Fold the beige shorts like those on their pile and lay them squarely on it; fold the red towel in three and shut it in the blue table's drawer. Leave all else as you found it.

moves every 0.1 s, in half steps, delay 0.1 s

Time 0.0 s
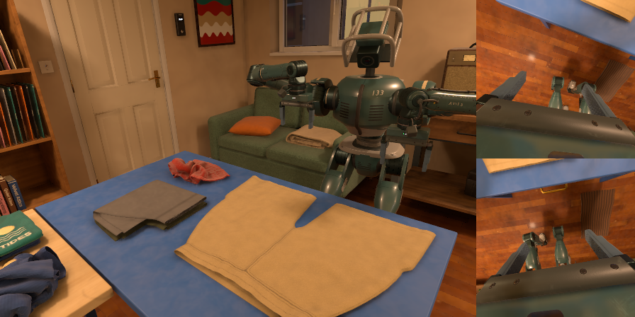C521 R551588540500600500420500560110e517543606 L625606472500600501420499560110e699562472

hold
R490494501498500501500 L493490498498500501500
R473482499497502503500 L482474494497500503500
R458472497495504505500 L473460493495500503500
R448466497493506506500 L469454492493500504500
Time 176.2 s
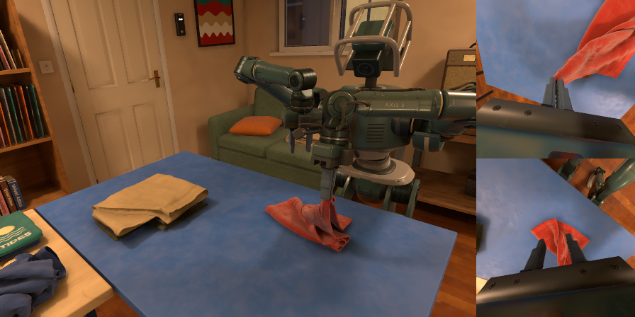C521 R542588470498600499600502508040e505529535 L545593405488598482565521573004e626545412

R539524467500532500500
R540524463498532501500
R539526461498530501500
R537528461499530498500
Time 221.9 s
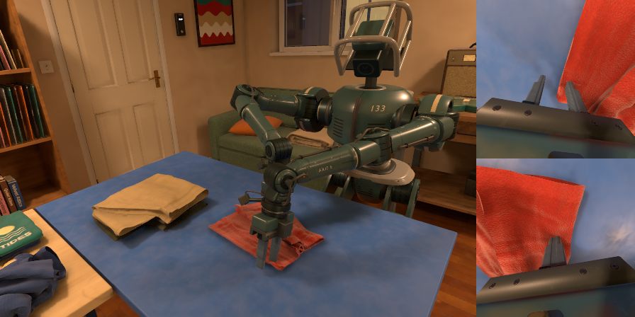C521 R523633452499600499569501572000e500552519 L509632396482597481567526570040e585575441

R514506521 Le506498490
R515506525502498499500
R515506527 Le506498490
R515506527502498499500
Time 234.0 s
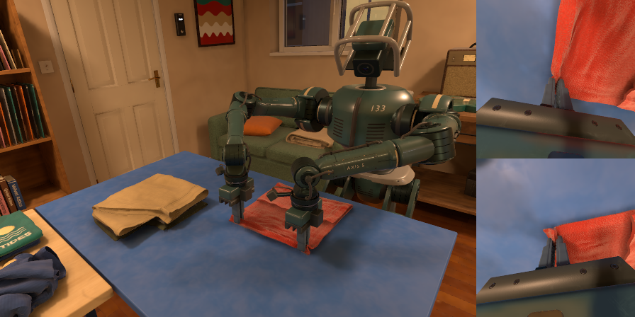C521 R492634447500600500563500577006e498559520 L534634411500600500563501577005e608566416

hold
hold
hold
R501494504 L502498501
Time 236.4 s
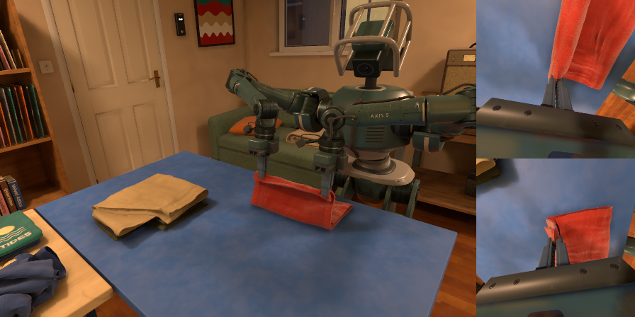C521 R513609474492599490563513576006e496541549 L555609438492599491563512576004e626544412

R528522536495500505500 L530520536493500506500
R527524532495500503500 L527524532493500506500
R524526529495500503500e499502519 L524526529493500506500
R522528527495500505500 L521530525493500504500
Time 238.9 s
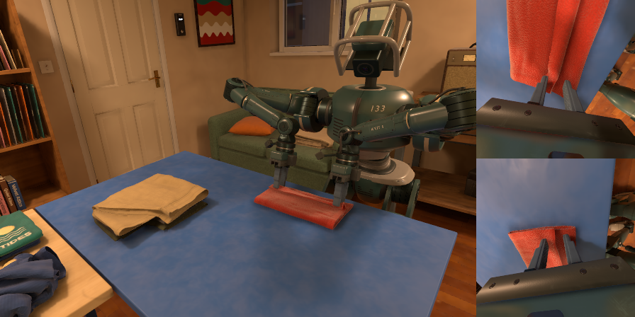C521 R528630493482596478561528574031e492551558 L570629457482596479561528574030e621546414

R502478501513500488500 L501478502513500488500
R499474498513500488500 L499474498513500488500
R496472491513500488500 L496472493513500488500
R493474487513500488503 L491474490513500488503
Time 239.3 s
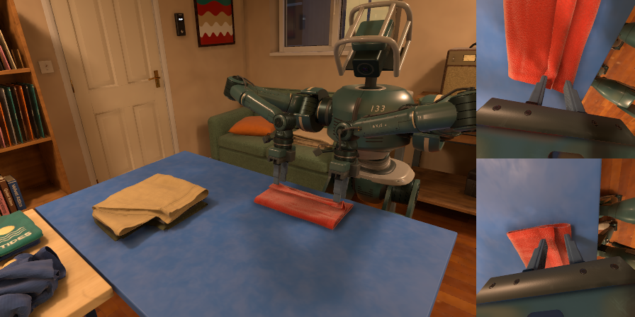C521 R529625494491599489563514576034e493549559 L571624458491599489563514576034e625546412

R494484491509500494500 L494486491509500494500
hold
R500500500500500500500 L500500500
L500500500500500500500
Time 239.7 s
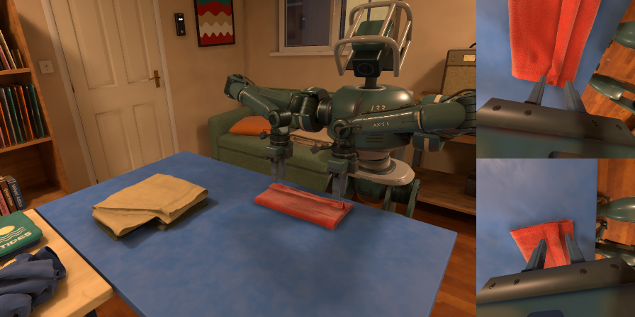C521 R528621492496600496564505577037e493547557 L570621456497600496564505577037e627547411

L500500500
hold
hold
R498500484503500497487 L488500495503500497487e495498503
R496500468507500494475 L476502488507500494475
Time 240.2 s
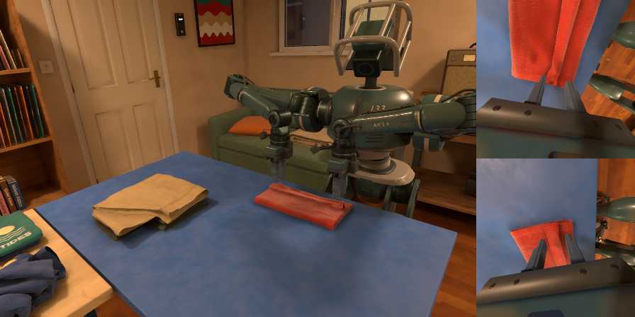C521 R528621492497600496564505577037e493547557 L569621456497600496564505577035e627547411

R494502460509500494500 L469504483509500494500
R494504460508500492473 L469504483508500492478
R493506465510500491500e505496455 L472506487510500491500
R492510471510500491500e504500460 L476510488512500491500
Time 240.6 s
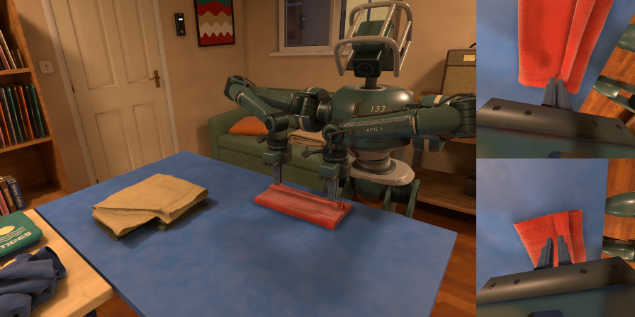C521 R526622483503600503564496577005e493547548 L563621453503600503564496577000e624549412

R494516479509500494500 L485516489509500494500
R495524489507500494500 L492522492507500494500
R497530495505500495500 L497528495
R497536497503500497500 L497534497503500497500
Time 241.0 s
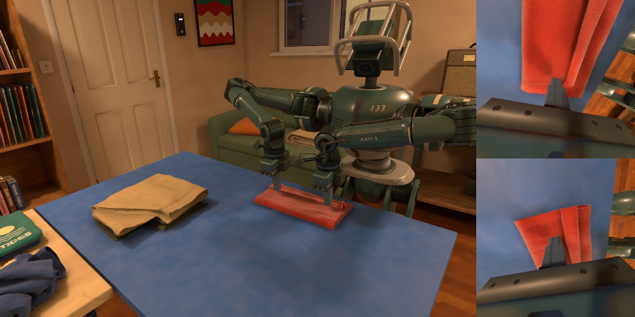C521 R525626479508599509563488576000e494549541 L560626450508599509563488576000e620554411

R498530499 L498530499
R500522500 L500524500
R500516500 L500516500
R500512500500500500512 L500512500500500500512
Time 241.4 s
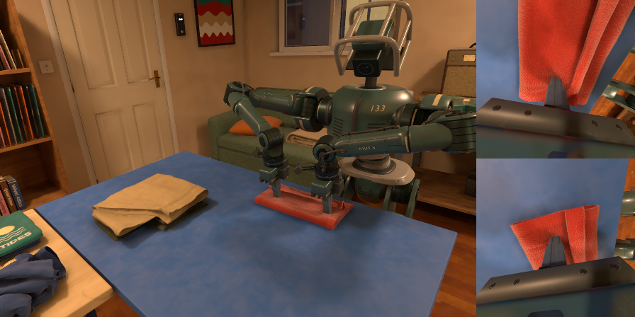C521 R525632479509599510563486576000e493552539 L560631450509599510563486576000e619558411

R503508503498500501500 L503508505
R506508509499500502521 L508506508499500502521
R506508509497500503500 L508506508497500503500
R504508507497500503515 L506506507497500503514
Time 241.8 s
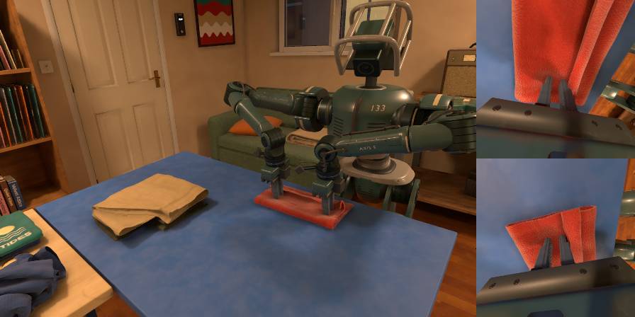C521 R526632480508599510563488577016e493552539 L561632452508599510563487576015e619558411

R504508509497500503500 L506508507497500503500
R504508507497502503510 L505508505497500503510
R506508509 L508506506496500501500e501490502
R504508509499500502510 L505508505496500501511e501490502
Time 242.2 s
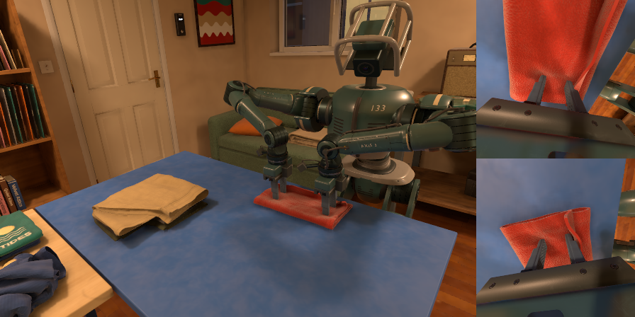C521 R527632482505600506564492577039e493552541 L562631453505600507564491576038e620557411

R505508511 L508508506498500501500
R504508509498500501511 L508506506498500501510
R507508511 L508508508
R504508509500500500510 L508506506500498500510
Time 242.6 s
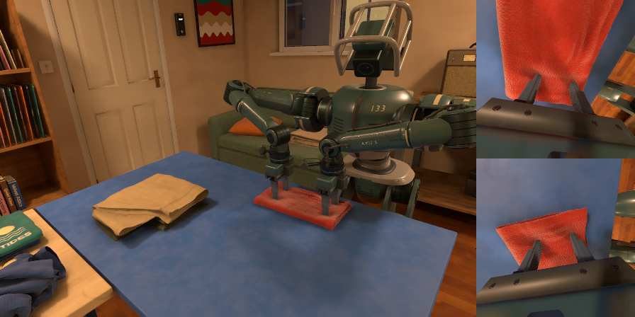C521 R529632484504600504563495577057e493551543 L564631455504600504564494577056e620555411

R507508511 L508506508
R504508509502502499511 L508506506500500500511
R507508511 L508506508501500498500
R504506509504500499511 L508506506501500498510
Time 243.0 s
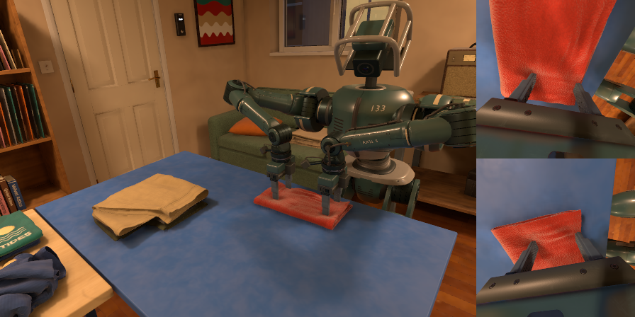C521 R530632485504600503564495577074e492551544 L565631457503600504564495577074e620554411

R507506511 L508506508503500497500
R504506509503500497500 L507504504
R504500507503500497497e502492501 L507498504
R504490507 L505488505
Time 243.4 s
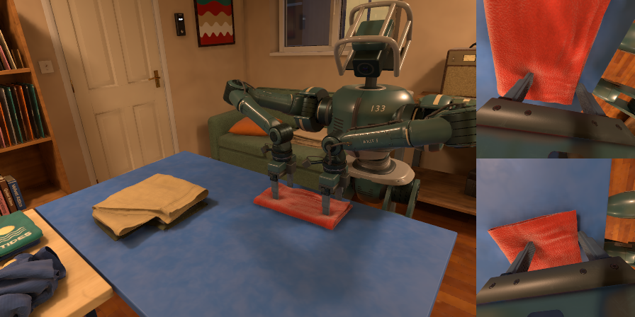C521 R531632486504600504563495577085e492551545 L566631458503600505564494577084e621554411

R503474503 L502474501
R502460501 L500460500501500498500
R500452500 L500452500
R501454502 L501454502e508472506
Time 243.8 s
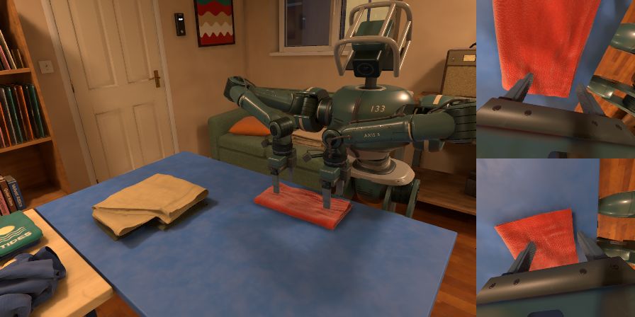C521 R532625487504600505563493577082e493548546 L566625458504600506564493577084e622552411

R500470500500500500503 L501472502
R500490500 L500490500
hold
hold
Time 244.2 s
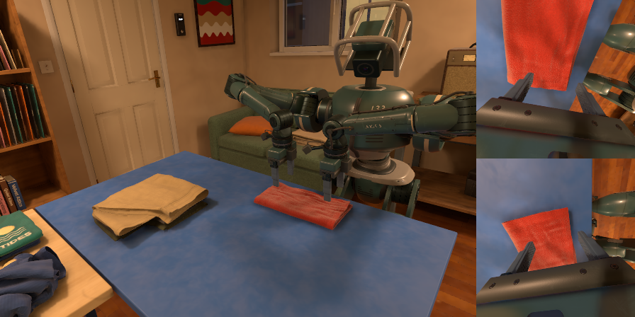C521 R531620487504600505563493577085e494546548 L566619458505600506564493577084e623548412

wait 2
B497499500
B490495501
B479490502
B467485504
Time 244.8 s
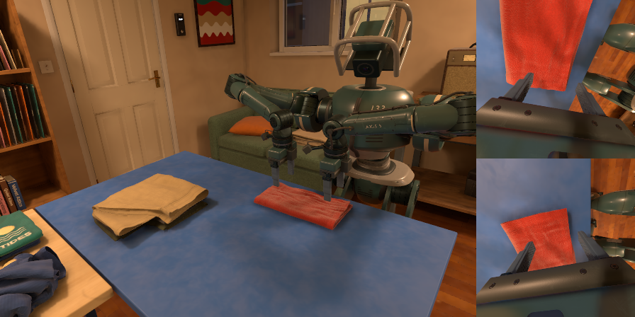C521 R532620489504600505563493577085e495546550 L567620460505600506564492577084e624548414

B458481505
B450478505
B445476505
B443474506
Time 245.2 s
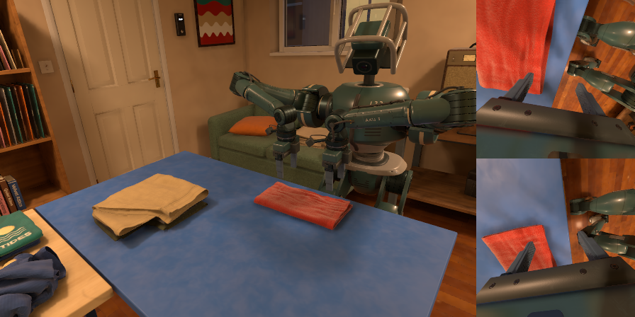C521 R538620506504600505562493578085e500546566 L573620477505600506563492578084e631549432

B442473507
B443474506
B447476506
B453479505
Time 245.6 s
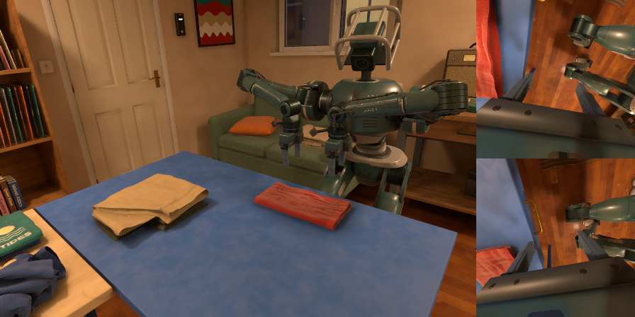C521 R546620531504600505561493579085e507546590 L582619503504600506561493579084e640548459

B461482504
B470487503
B481491502
B492496501
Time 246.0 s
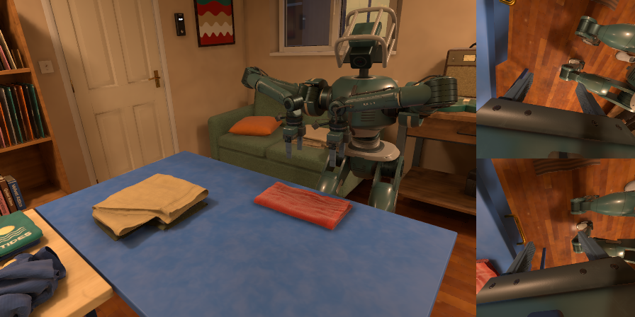C521 R552620549504600505560493580085e512546608 L588619522504600506560493580084e647548478

L499502498
hold
hold
hold
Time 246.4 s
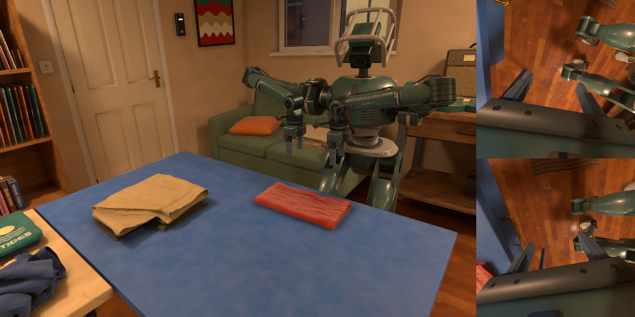C521 R552620551504600505560493580085e512546610 L589620524504600506560493580084e647548480

R495506497492500502497
R488512495485498504500
R486514495479498506495
R486516495477500506496
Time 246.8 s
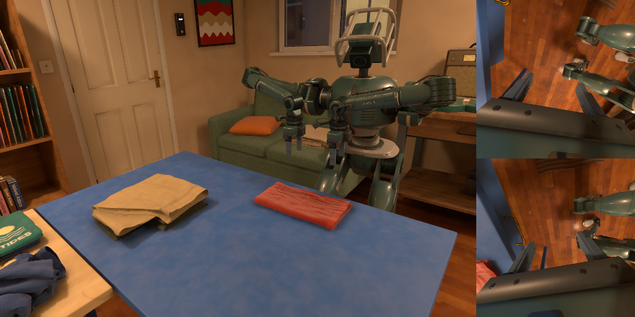C521 R552621550503600502559497580082e511547612 L589620524504600506560493580084e647548480

R484518494475500509500
R481518492473498509497
R481520492473498507500
R481522492471498508500
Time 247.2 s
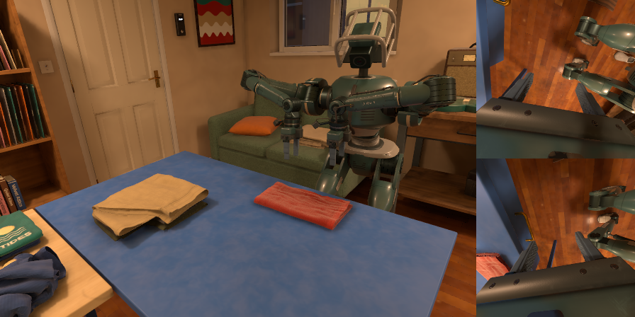C521 R548625549497598481558517580075e510550620 L589619524504600506560493580084e647549480

R481522491469498508500
R481524491468498511496
R481526491468498511500
R481526491465496509500e501556549
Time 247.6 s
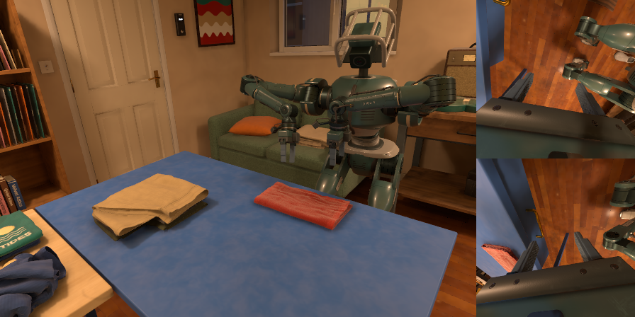C521 R544629547493592462556535575071e508558629 L589619524504600506560493580084e647549480

R483526490465496509500e502560553
R483524490468498511495e505556542
R487518491473498509500e506544531
R492512494481498507500e504530522
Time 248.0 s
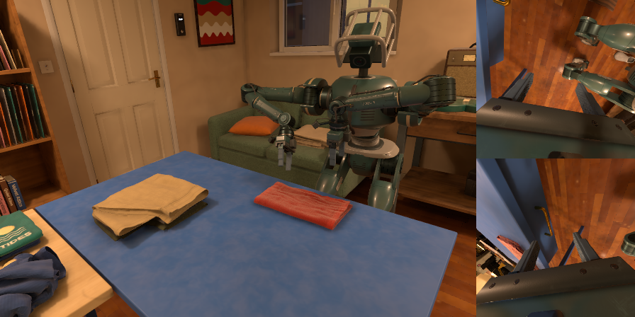C521 R541635545488579440551557564067e508570639 L589620524504600506560493580084e647549480

R497510495486498504500e505528517 Le500498500
R500510492486498502500e508542523
R497510495486498502500e514550529
R492508500491500504500e514546531
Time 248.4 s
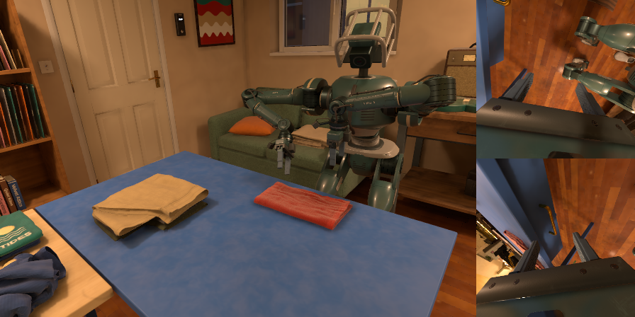C521 R540637544486569429548567556066e510578644 L589619524504600506560493580084e647549480

R494504502e512536522
Re510530514
hold
Re507520511
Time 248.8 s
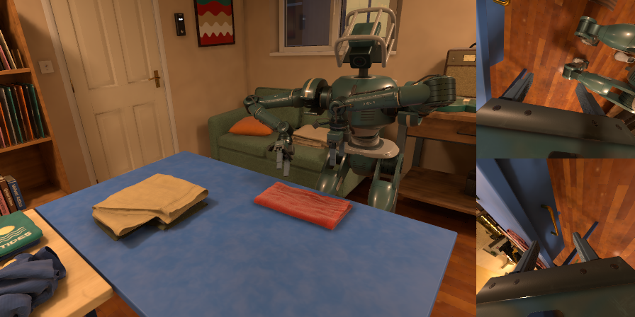C521 R538639543484565426546571552066e512586649 L589620524504600506560493580084e647548480

Re509526512
Re509524510
Re508522508
Re511526510
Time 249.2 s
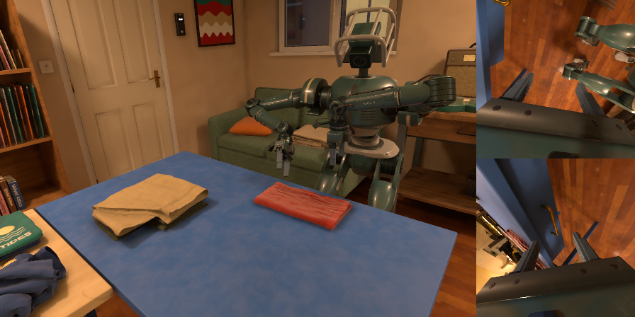C521 R538639543484565426546571553066e514590650 L589619524504600506560493580084e647548480

Re513528509
Re513528509
Re513528509
Re515530509
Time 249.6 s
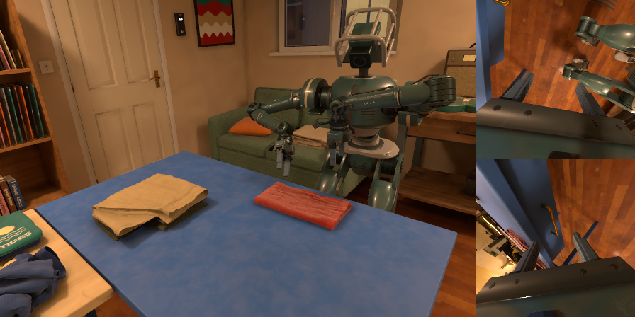C521 R538639543484565426546571553066e517596652 L589619524504600506560493580084e647548480

R502500499e517534510
R502500499499500498500e521538509
Re525542510
Re529546507
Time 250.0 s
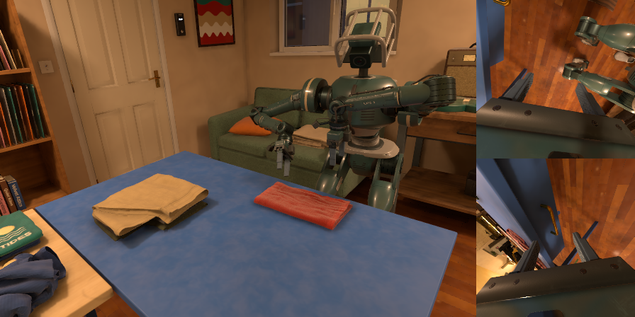C521 R539639543484565426547571552066e521603654 L589619524504600506560493580084e647548480

Re533550506
Re538554504
Re544558501
Re549560498
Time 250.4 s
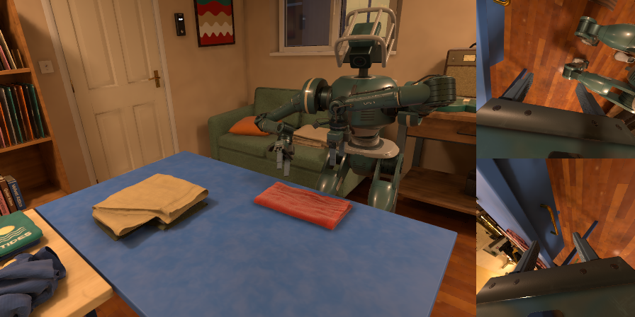C521 R538639543485565426547571552066e528614656 L589620524504600506560493580084e647548480

R502502499e552562495
Re557562489
Re562562484
Re567560478
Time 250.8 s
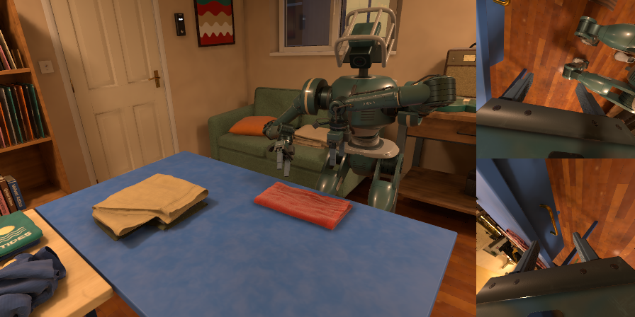C521 R538639543484565426547571552066e539627655 L589620524504600506560493580084e647548480

R502498499e571558473
R501498498500498500500e572552467
R499504496497496503497e568542476
R494516493486492508500e555516514
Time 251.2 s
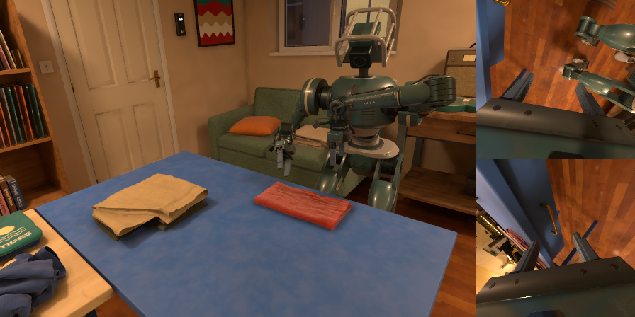C521 R538639543484565426547571552066e554639649 L589619524504600506560493580084e647548480

R487524491474488513500e539492548
R487526489471486516500
R487526489471486516496
R487526491471486516500
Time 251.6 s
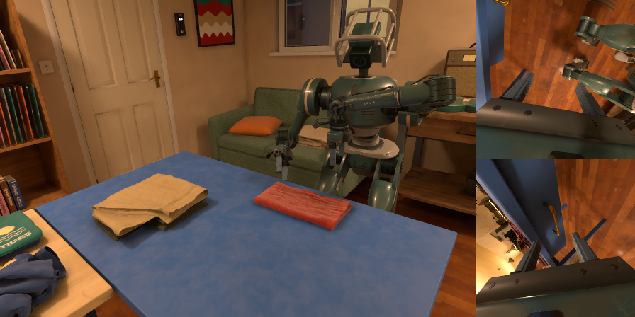C521 R536643541486552415536582544063e563640655 L589619524504600506560493580084e647548480

R489526490473486515500
R489524490473486515500
R491524490475488515496
R491522490476490512500
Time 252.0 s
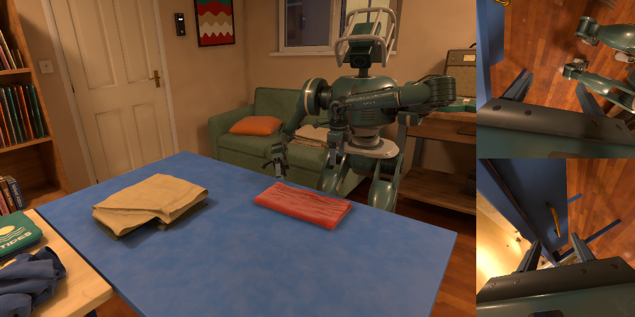C521 R534649539492532406522593530059e557633663 L589619524504600506560493580084e647548480

R489520490478490512500e374418485
R484520496481490513500e387424470
R487518497480490511495e427454465
R495516495482490509500e461482469
